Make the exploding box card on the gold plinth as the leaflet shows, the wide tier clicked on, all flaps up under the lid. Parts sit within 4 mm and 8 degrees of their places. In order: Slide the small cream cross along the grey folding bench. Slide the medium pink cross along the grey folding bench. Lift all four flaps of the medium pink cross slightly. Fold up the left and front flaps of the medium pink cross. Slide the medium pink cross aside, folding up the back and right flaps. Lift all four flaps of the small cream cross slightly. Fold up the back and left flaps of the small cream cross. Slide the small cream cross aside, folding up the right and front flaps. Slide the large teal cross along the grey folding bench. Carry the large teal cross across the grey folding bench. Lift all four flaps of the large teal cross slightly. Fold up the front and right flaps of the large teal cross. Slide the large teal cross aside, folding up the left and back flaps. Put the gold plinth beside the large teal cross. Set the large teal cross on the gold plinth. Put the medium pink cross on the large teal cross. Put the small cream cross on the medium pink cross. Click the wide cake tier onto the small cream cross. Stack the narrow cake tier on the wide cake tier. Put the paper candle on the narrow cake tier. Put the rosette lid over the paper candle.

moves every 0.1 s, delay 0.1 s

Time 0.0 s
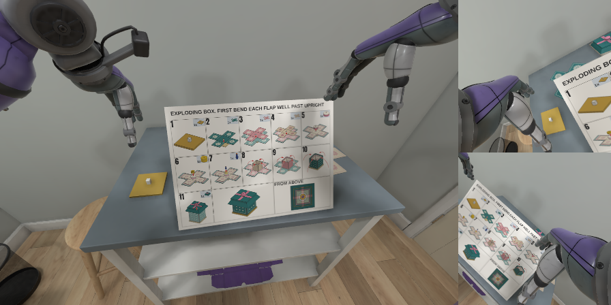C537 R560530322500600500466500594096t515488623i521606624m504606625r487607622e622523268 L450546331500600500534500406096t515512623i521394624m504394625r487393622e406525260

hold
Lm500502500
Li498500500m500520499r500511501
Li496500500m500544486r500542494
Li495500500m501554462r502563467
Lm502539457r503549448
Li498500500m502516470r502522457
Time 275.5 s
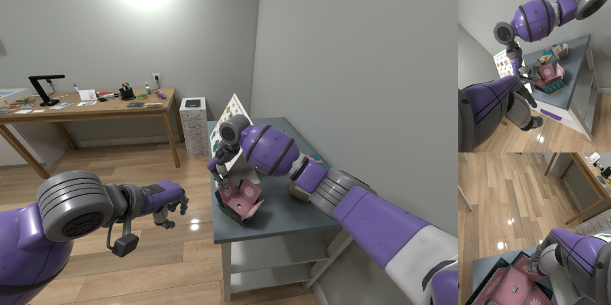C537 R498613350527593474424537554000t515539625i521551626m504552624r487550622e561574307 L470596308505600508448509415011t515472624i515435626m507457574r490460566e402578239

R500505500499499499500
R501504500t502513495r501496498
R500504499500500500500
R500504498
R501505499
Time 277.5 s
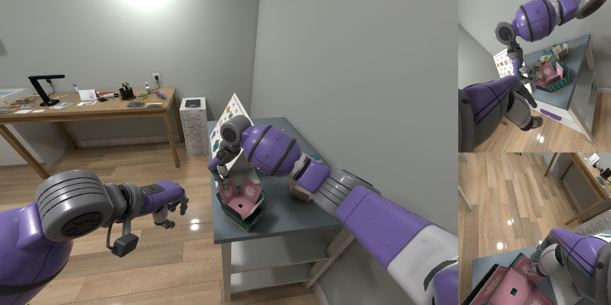C537 R498612349527593475424537553000t515539625i521551626m504552624r487550621e563573307 L470596308505600508448509415011t515472624i515435626m507457574r490460566e402578239

R500472500
R500469500
R500471500
R500481500
R500493500
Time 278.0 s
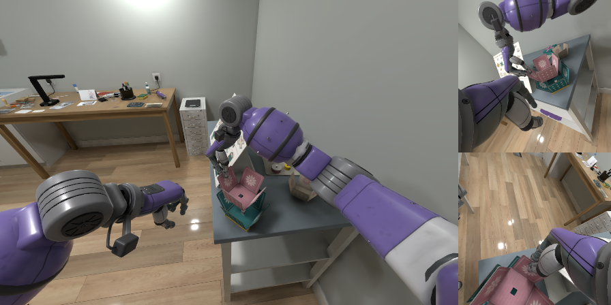C537 R498598350527593474424537553000t515539625i521551626m504552624r487550621e561568310 L470596308505600508448509415011t515472624i515435626m507457574r490460566e402578239

hold
hold
R507502494502500503500
R514504489503500506500
R514510490502500506500
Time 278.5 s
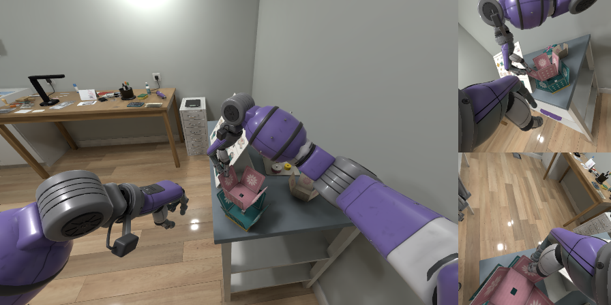C537 R500598348525594476423535554000t515539625i521551626m504552624r487550621e563568309 L470596308505600508448509415011t515472624i515435626m507457574r490460566e402577239

R507516495501500503500
R501522498
R500522500500500500500
R500522500
R499520501
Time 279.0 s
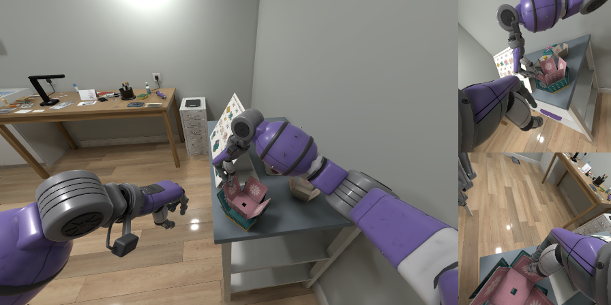C537 R502607346521595477422531554000t515539625i521551626m504552624r487550621e570573305 L470596308505600508448509415011t515472624i515435626m507457574r490460566e402578239

R496514503
R493507505
R495502504
R498501501t500514495r501497498
R503500498
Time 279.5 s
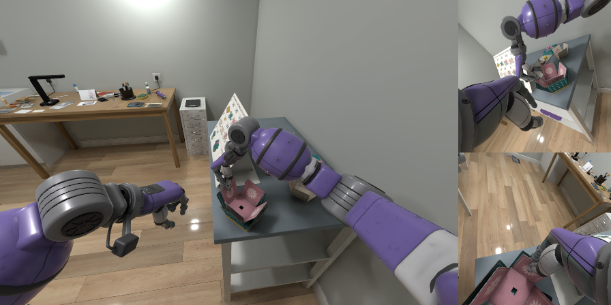C537 R500612348521595477422531554000t515539625i521551626m504552624r487550621e568575304 L470596308505600508448509415011t515472624i515435626m507457574r490460566e402577239

R506501496
R505500496r500499499
R502500498
hold
hold
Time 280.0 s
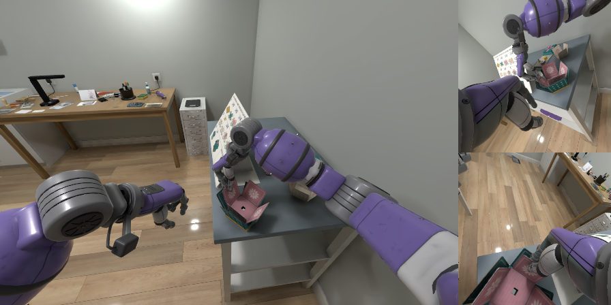C537 R502612346521595477422530554000t515539625i521551626m504552624r488550621e570576304 L470596308505600508448509415011t515472624i515435626m507457574r490460566e402577239

R500502501499502500500
R500504501498503500500
R500505500
R500505499
R501505499
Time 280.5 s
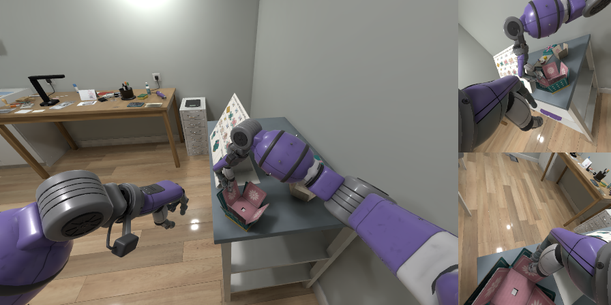C537 R502614346520595475423531556000t515539625i521551626m504552624r488550621e569576303 L470596308505600508448509415011t515472624i515435626m507457574r490460566e402577239

R501504499
R501503500
R501504501
R501507500501500501500
R501510499502500502500
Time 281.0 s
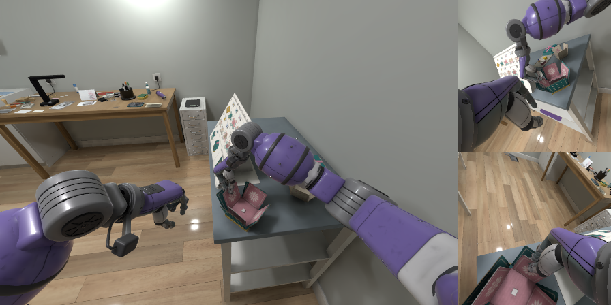C537 R502616346520595475423531556000t515539625i521551626m504552624r488550621e570577303 L470596308505600508448509415011t515472624i515435626m507457574r490460566e402577239

R502509498502500503500
R502506498502500503500
R501503499
R500501500501500501500
hold
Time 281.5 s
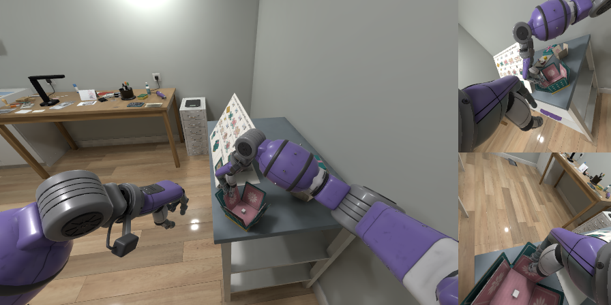C537 R503619346517596478422527557000t515539625i521551626m504552624r488550621e573579300 L470596308505600508448509415011t515472624i515435626m507457574r490460566e402578239

hold
Rt501510497i499496499r500499499
Rt500503499i500499500r500499500
Rt500499500i500501500m500501500r500501500
Rt500498500r500501500
Rt500498500i500502500m500503500r500502500
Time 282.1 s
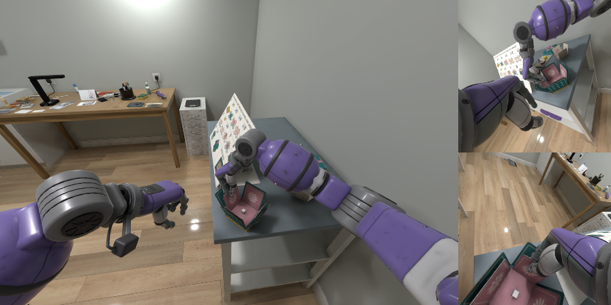C537 R503619346516596478422526557000t515538625i521552626m504552624r487551621e573579300 L470596308505600508448509415011t515472624i515435626m507457574r490460566e402577239

Rt500499499i500507501m500503500r500503500
Rt500497500i500509501m500505501r500506500
Rt500497499i500513500m500505501r500506500
Rt500499500i500508499m500505501
Ri500503498
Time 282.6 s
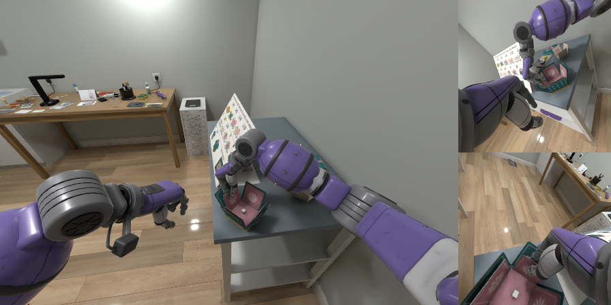C537 R503619346516596478422526557008t515534625i521557627m504558624r487557621e573579300 L470596308505600508448509415011t515472624i515435626m507457574r490460566e402577239

Rt500501500i500499499
R499494501
R497486503
R495474506
R494470507m500498500
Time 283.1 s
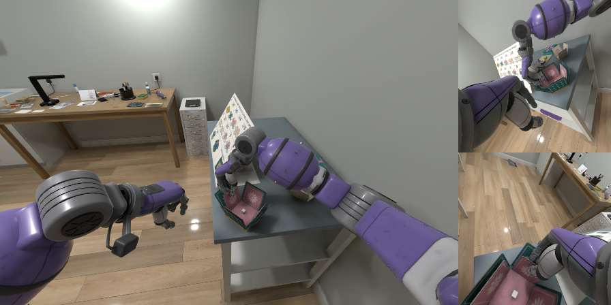C537 R502617346516596478422526557011t515534624i521559625m504561625r487559621e572578301 L470596308505600508448509415011t515472624i515435626m507457574r490460566e402577239

R496477505
hold
hold
hold
R521492493504497502500t500494500i500506500m500506500r500507501
